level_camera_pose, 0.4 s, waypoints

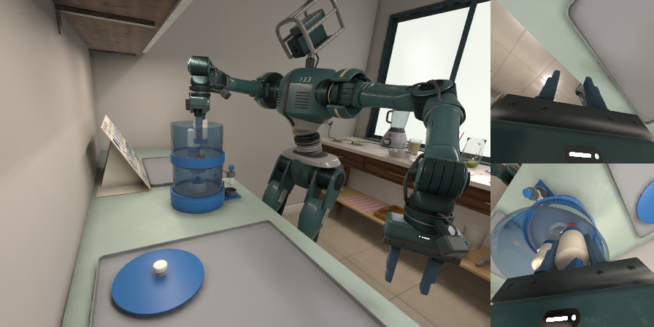R -141 139 789, 1 100 1, 1 1 -100, 45. L 327 324 371, -1 100 0, -88 -1 47, 46. Base. Camera 407, 2 28 96, 100 -6 0
R465535447501600501501501400045 L582581343499600500412499547046 B500500500

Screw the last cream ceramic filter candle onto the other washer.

R465539447501600501500501400036 L582581343499600500412499548046
